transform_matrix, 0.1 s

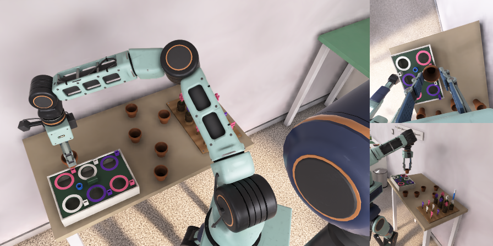R 575 -97 152, 0 0 -100, 72 -70 0, 49. Base. Camera 117 355 1018, 13 -63 -77, -96 -28 7
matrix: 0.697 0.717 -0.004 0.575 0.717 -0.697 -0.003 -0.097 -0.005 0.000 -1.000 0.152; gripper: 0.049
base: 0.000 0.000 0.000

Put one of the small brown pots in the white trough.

matrix: 0.697 0.717 0.000 0.584 0.717 -0.697 0.000 -0.065 0.000 0.000 -1.000 0.138; gripper: 0.044
